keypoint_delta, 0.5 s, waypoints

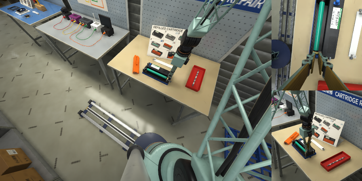R 318 653 520, 0 100 1, 53 -1 85, 12. Camera 759, 0 88 48, 100 0 0

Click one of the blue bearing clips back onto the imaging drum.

R499501495505501508492501487
